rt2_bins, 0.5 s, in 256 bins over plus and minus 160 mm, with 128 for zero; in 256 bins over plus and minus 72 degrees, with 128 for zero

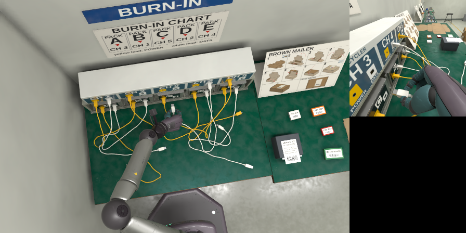R 655 -16 167, 62 -7 -78, -11 -99 0, 3, tips 15 34 124, 16 60 126, 6 45 63, -10 43 56, -22 41 51. Base. Camera 363 34 1581, 18 -4 -98, -17 -99 0

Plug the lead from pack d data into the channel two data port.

0 153 209 152 128 126 135 255 128 128 128 128 128 128 128 128 128 128 128 128 128 128 128 128 128 128
